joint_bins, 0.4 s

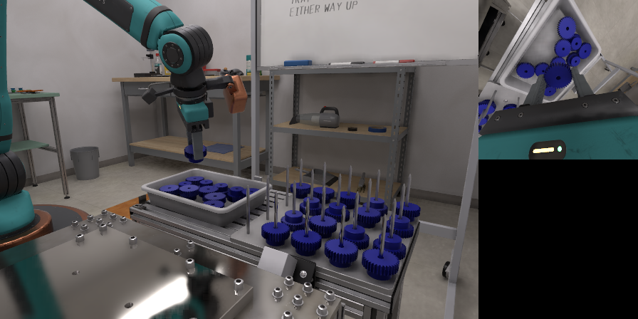R joints 1 9 116 20 63 -47, 653 61 140, -10 30 -95, -57 76 30, 50. Camera 960 -615 300, -27 93 -25, 96 28 -1

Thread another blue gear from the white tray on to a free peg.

119 141 107 109 121 205 98
